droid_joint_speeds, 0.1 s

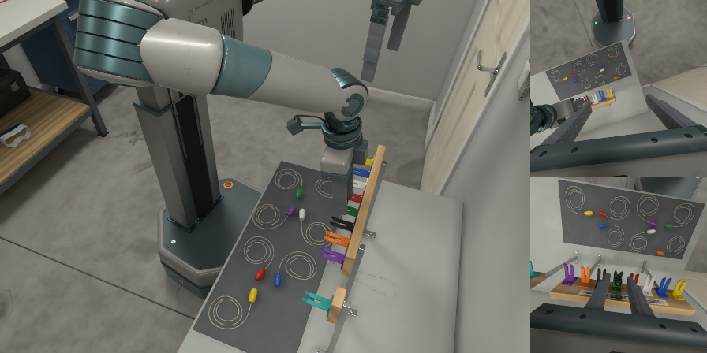R joints -52 145 45 105 -71 57 -135, 634 -229 1075, 17 3 -99, -20 98 0, 38. L joints 115 9 -81 77 -68 107 -107, 585 -24 1289, 0 0 -100, 0 100 0, 128. Torso joints 741. Camera 777 -734 1697, -38 56 -74, 83 55 -1

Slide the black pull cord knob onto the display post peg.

[0.00, -0.02, 0.01, 0.01, -0.01, -0.02, -0.04, 0.70, 0.00, 0.00, 0.00, -0.01, 0.00, 0.00, -0.01, 0.00, 0.000]
